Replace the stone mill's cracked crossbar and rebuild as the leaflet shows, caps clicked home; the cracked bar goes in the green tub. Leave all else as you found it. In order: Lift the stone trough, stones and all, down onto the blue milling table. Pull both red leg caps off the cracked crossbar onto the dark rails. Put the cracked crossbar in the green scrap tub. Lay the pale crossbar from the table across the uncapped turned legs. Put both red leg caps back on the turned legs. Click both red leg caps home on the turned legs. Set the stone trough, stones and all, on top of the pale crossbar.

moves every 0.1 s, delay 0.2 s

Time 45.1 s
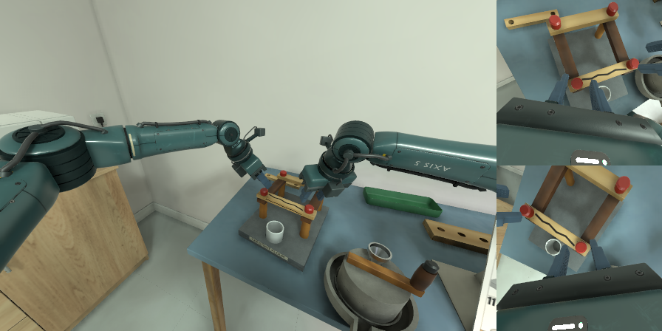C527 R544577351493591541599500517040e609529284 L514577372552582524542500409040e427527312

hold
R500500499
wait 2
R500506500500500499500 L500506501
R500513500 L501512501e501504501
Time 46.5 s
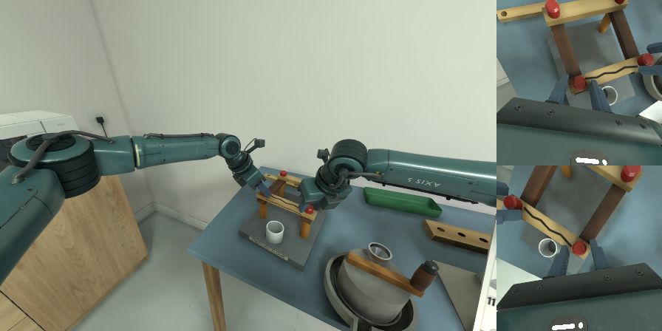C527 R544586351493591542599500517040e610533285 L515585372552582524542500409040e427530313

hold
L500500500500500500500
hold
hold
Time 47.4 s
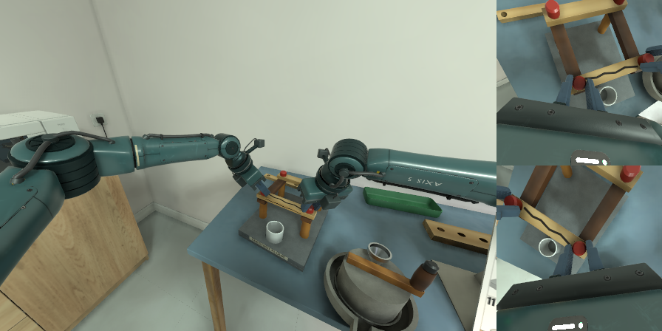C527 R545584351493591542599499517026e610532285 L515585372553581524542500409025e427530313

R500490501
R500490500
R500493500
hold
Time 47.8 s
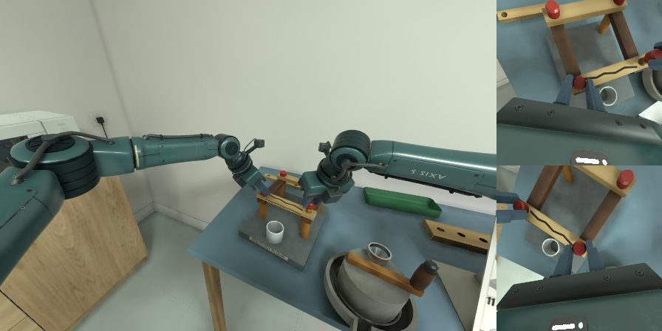C527 R545580351493591542599499517026e609531285 L515585372553581524542500409025e427531313

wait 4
R500501501
hold
hold
hold
R494501505
R487502510
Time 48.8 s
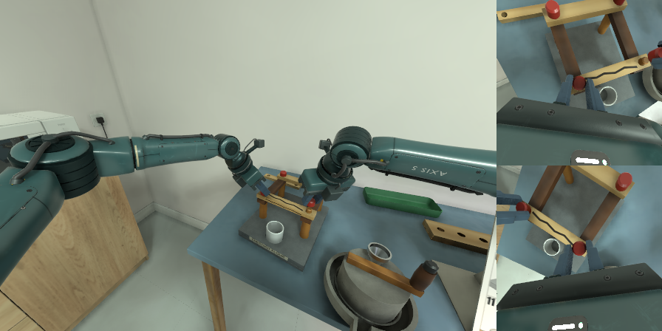C527 R544579351493591542599499517026e609530285 L515585372553581524542500409025e427531313

R483504513
R484506512
R489511508
R495515503
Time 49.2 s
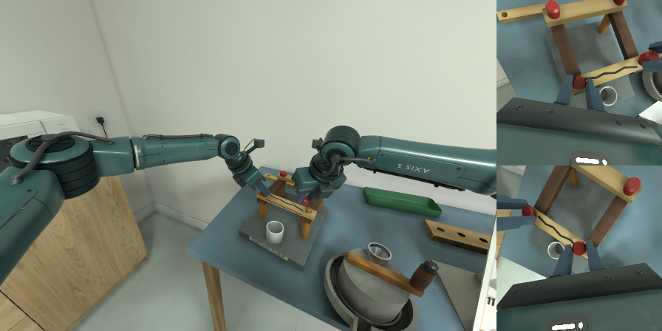C527 R539580355493591541599499517026e603531290 L515585372553581524542500409025e427531313

R500516501
R500513500e500501500
R500507500e501499499 L500501500
L500496500
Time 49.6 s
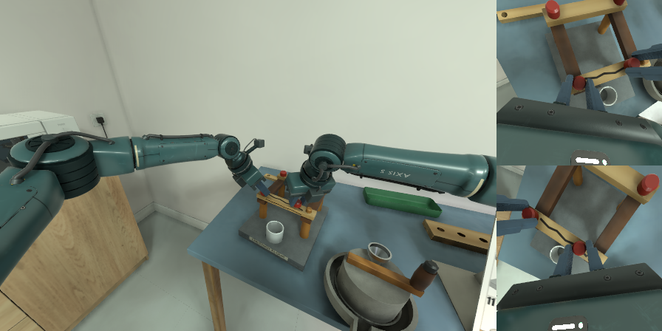C527 R537586356493591542599499517026e602533291 L515585372553581524542500409025e427531313

L500492500
L500487500
R500506500 L500483501
L499486500
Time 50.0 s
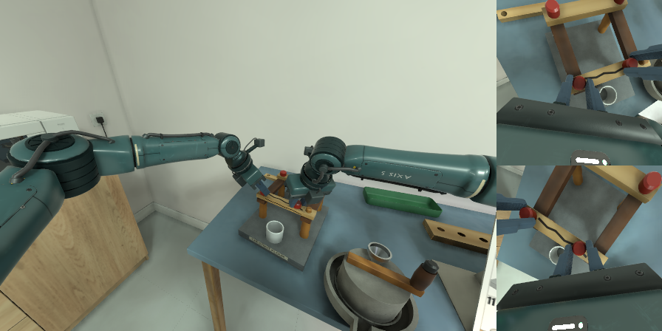C527 R537585356493590542599500517026e603532290 L514584372552582524542500409025e427530313

L500493500
hold
hold
hold
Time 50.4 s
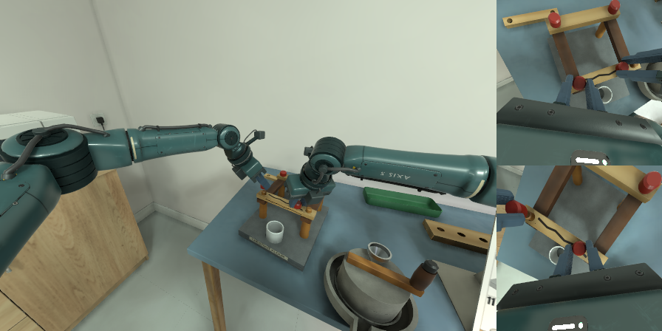C527 R537586356493590542599499517026e602532291 L515578372552582524542500409025e427528312

L500501501
hold
L500501501
hold
L500501501
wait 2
R501497500 L504502506
R504489501 L509504513e516504504
R513486506 L514506519e526507506
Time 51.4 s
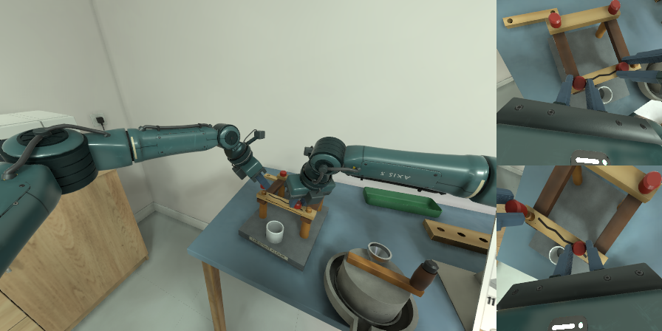C527 R537586356493591542599499517026e603532290 L515579373552582524542500409025e428528313

R524491510 L516507523e531511506
R530500514 L515512521
R530506515 L512515517
R524512511 L507515511
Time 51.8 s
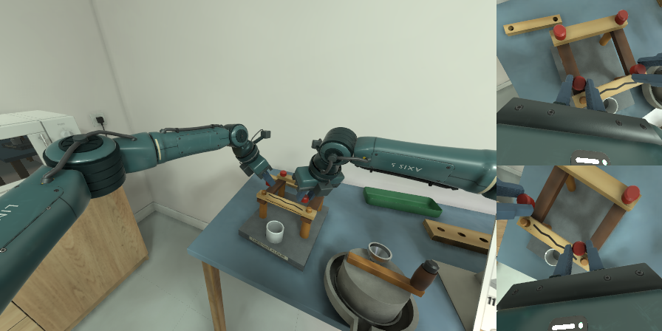C527 R546582360493591541599500517026e606532288 L521582382552582523542499409025e440533315

R515515507 L503512506
R507516503 L501511502
R502513501 L500509501
L500506500
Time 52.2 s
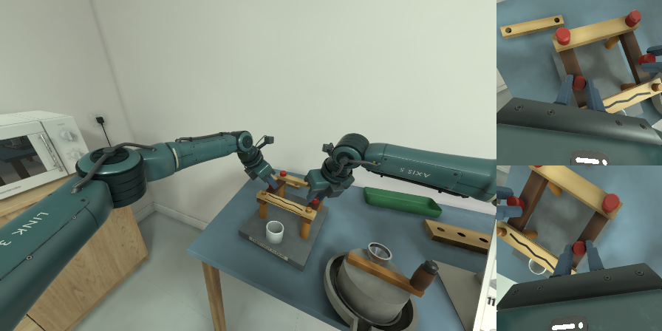C527 R553587363493591541599499517026e608534286 L523587385552582524542500409025e444537315

R500502500
hold
hold
R500501500500500500514 L500503500499500500515
hold
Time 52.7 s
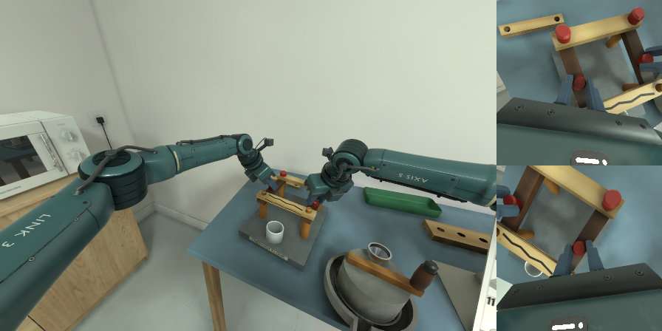C527 R553589363493591542599499517026e609536286 L523589385553582524542500409025e445538316

L501501500500500500500
R500500501
R500495501 L500498500
R500488500 L500494500
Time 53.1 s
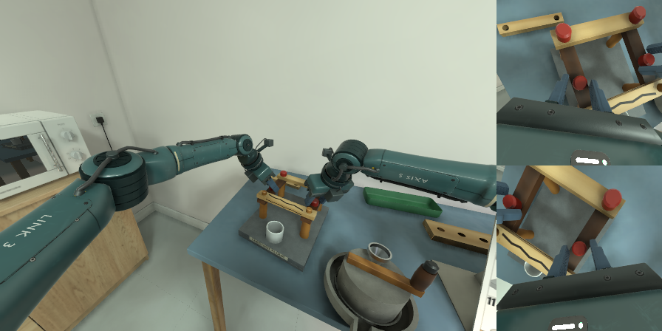C527 R553590363493591542599499517040e609536286 L523589385553582524542499409040e445538315

R500479499500501500505 L500487500
R500474497499502500500 L500482500
R500473490497507500500 L500480500
R499476479495514500500 L500480500
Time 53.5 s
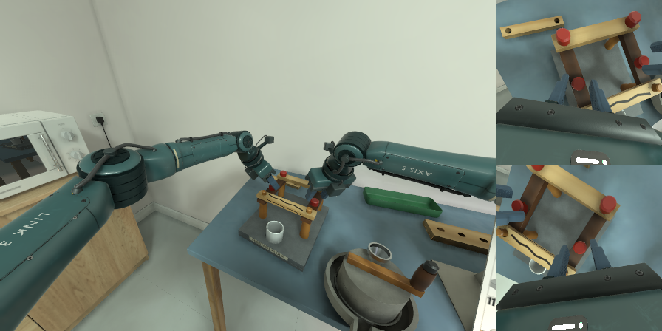C527 R553582363494591541599499516045e608533286 L523585385553582524542499409040e445536315

R499480475495516500500 L500482500
R499485479495514500500 L500487500e501491498
R500491487496509500500 L500492500
R500496495498504500500
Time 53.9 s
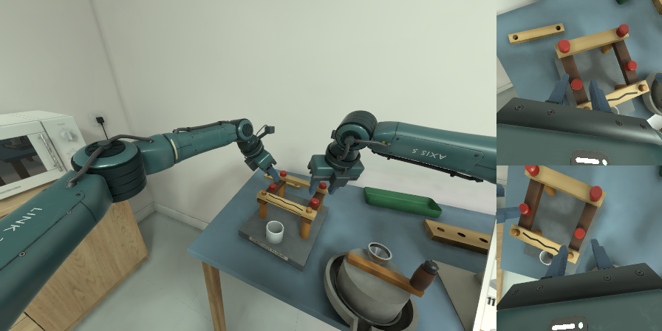C527 R553573354502593536600500495045e608527285 L523577385553582524542499409040e445532315

R500499499
hold
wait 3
L500500499
hold
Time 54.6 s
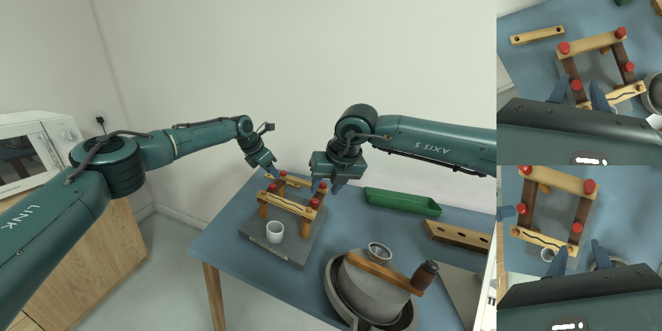C527 R553572353503594534600500492045e608526285 L523576385553582524542499409040e445532315

hold
hold
B503500502
B513500510
B528500522
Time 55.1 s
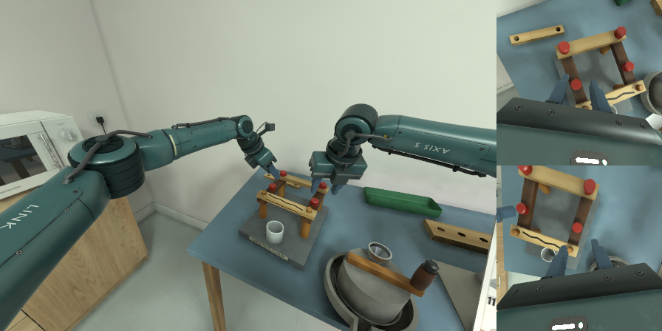C527 R553572353503594534600500492045e608526285 L523576385553582524542500409040e445532315

L499502502 B543501533
B553502540
B558502544
B559502545
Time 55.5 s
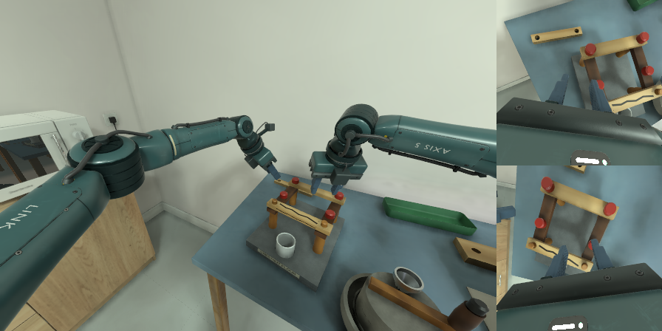C527 R553572353503594534600500492045e608526285 L523576385552582524542500409040e445531315

B555502542
B548502536
B536501527
B521500516
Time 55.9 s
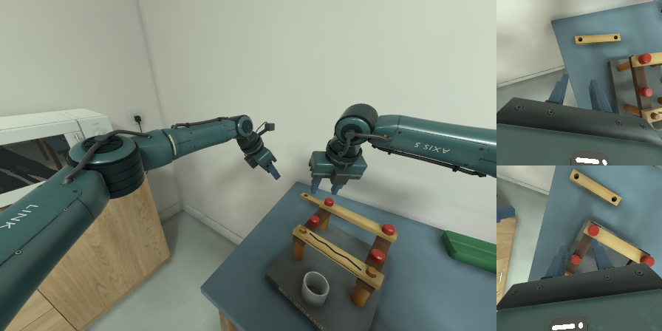C527 R553572353503594534600500492045e608526284 L523576384553582524542499409040e445531314

hold
hold
hold
hold
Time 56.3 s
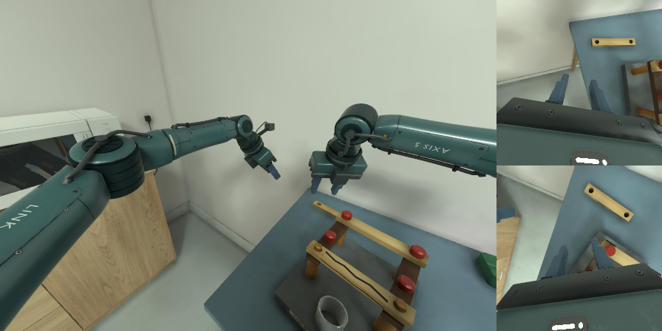C527 R553572353503594534600500492045e608526285 L523576384553582524542499409040e445532315

hold
hold
R499501497500510501500
R499502493499521502500
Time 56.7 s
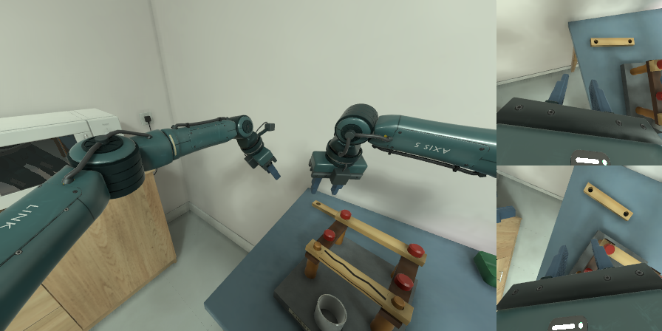C527 R553572353503594534600500492045e608526285 L523576384553582524542499409040e445531315

R497503488499528502500
R496503485499531502500
R495503483499534503500
R495503482498535503500
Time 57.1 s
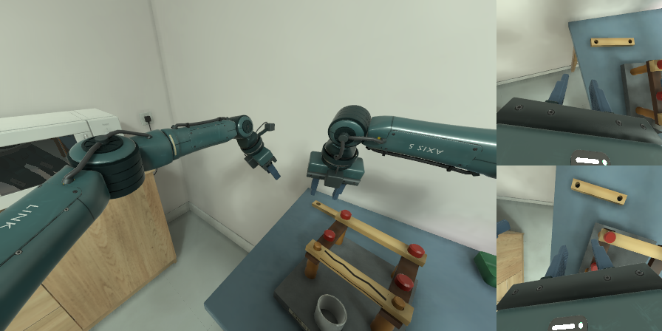C527 R552573348512594531590503456045e605525286 L523576384553582524542499409040e445531315

R495503481498534503500
R495503482499534503500
R494502482499534503500
R493501481499534503500e492495504
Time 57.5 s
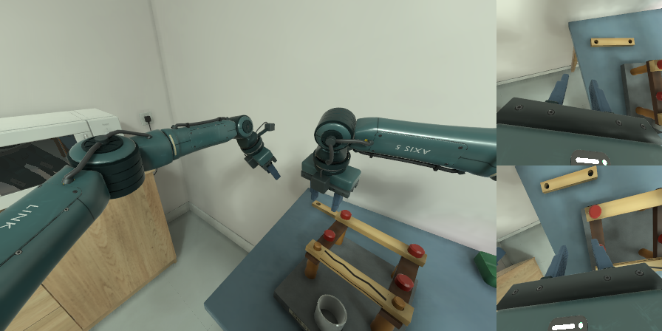C527 R550574341520596520556506418045e602524289 L523576384553582524542499409040e445531315

R493500481499535503500e493494503
R493500481499535503500e495496502
R494500481498534503500e496498502
R493500481498534503500
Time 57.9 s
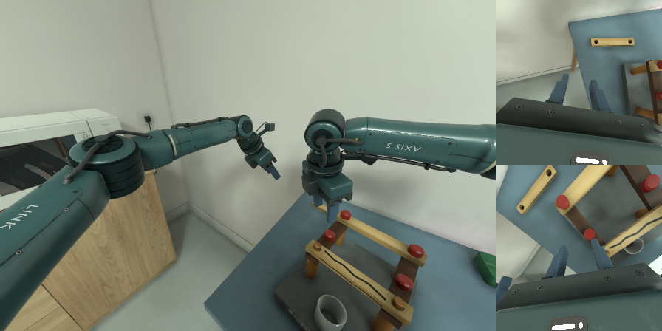C527 R547575333523597508509506401045e599522290 L523576384553582524542499409040e445532315

R492500482499535503500
R492502482499535503500
R493504483499534503500
R493507484499533503500
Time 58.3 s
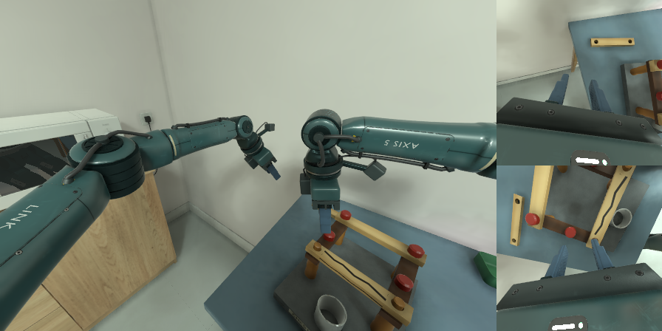C527 R544575325519598495459504409045e598522290 L523577384553582524542499409040e445532315

R494512488499527502500
R496515492499520502500
R498511496499511501500
hold
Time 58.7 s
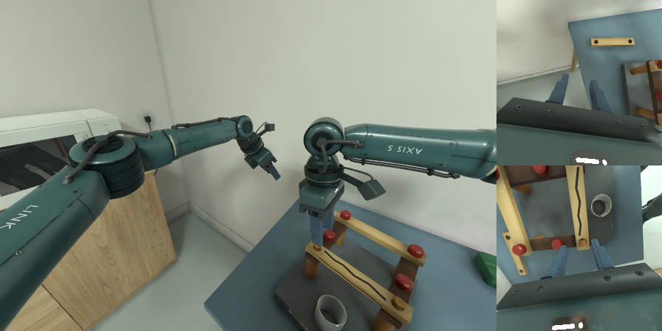C527 R541579320512598488427501432045e600524290 L523577384553582524542499409040e445532315

hold
hold
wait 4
R500507499501500500500
R500513498
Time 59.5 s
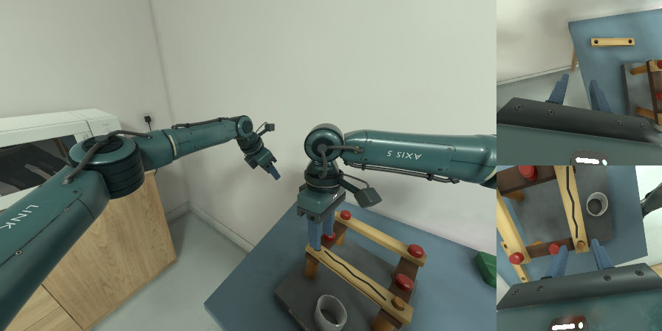C527 R541581319512598487425500434045e600525290 L523576384553582524542499409040e445532315

R500516498501501500500
R500515499e501504500
R500514500e501503500
R500512500
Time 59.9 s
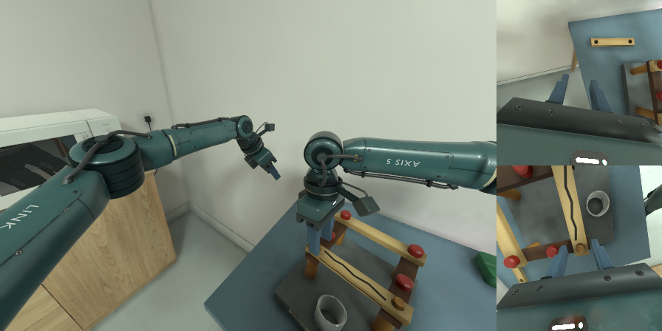C527 R541585319512599488424501434045e601527290 L523576384553582524542499409040e445532315

R500508500
hold
hold
R500500500500500500460
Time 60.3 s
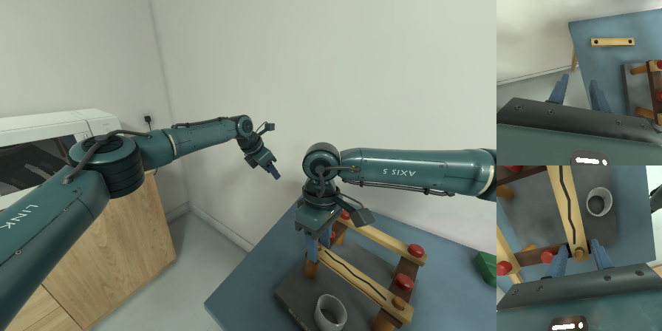C527 R541590319512599488424501435045e601528291 L523576384553582524542499409040e445531315

R500500500500500500460
R500500500500500500460
hold
hold
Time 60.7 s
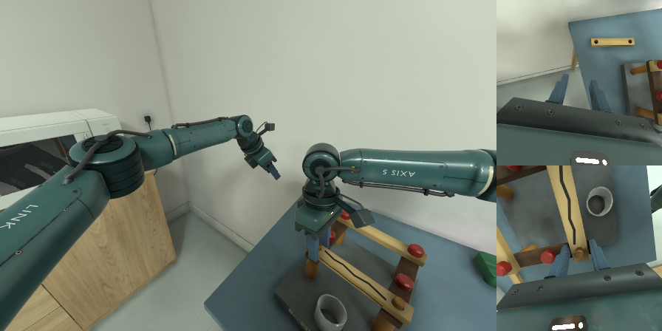C527 R541590319512599488424501435030e601528291 L523576384553582524542499409040e445531315

hold
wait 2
R500493500
R500487500
R500483500
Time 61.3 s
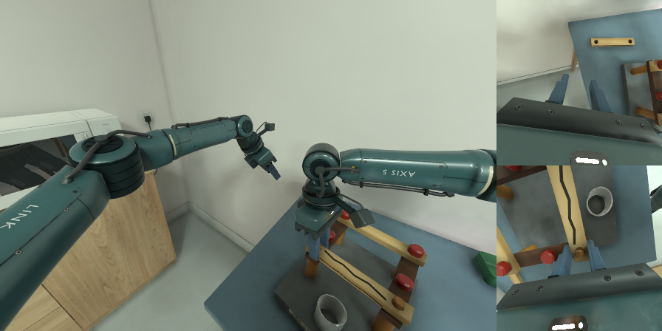C527 R541589318512599488424501435029e601528290 L523576384553582524542499409040e445531315

R500482500
R500481500
R500482499
R500488499
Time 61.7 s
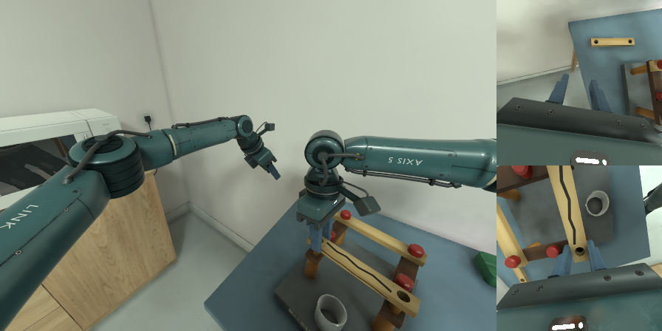C527 R541582319512599488424501435029e601525290 L523576384553582524542499409040e445531315

R500496500
hold
hold
R506492499
R515484499499500501500
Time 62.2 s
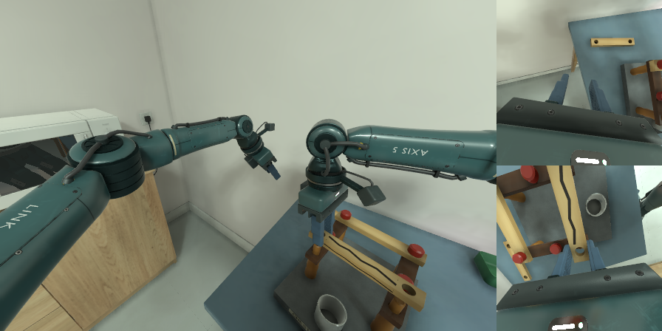C527 R541578318512599488424501435029e601523289 L523576384553582524542499409040e445531315

R532483500499500502500
R547487501499499502500
R556491501500499503500e535504467
R558496502500499502500
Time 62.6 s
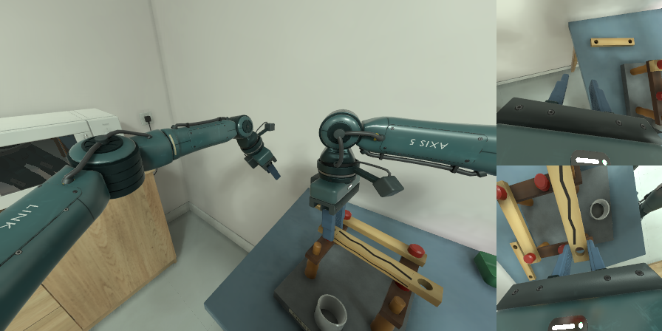C527 R551573318510599487424499435029e610523282 L523576384553582524542499409040e445531315

R561500503499499502500
R560503504
R560505505499500501500
R560506505500500501500
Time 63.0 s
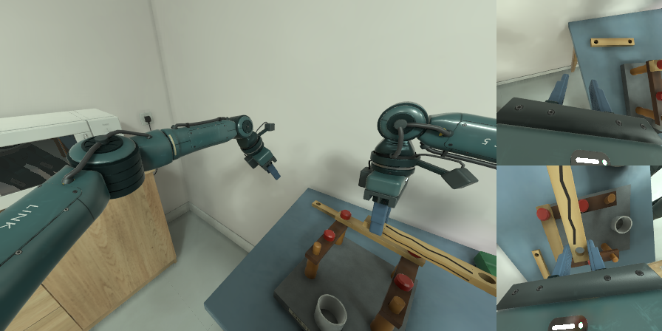C527 R576572319506599487425496434029e622527268 L523576384553582524542499409040e445531315

R559508505500499500500e513507478
R558510505500498500500
R559511505501497499500
R559512504501497499500
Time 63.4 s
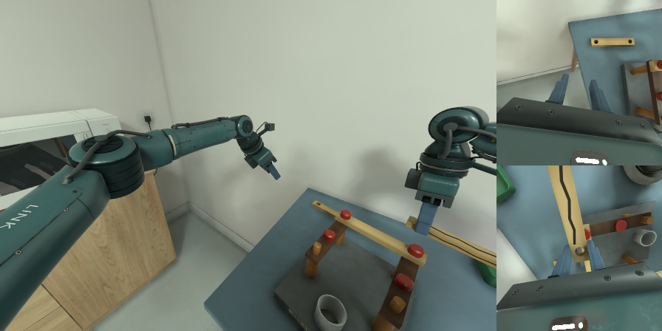C527 R601575321505599486426494433029e628532259 L523576384553582524542499409040e445532315

R560514503501496499500
R559516502501495498500
R557518501501495497500
R557519500501494497500
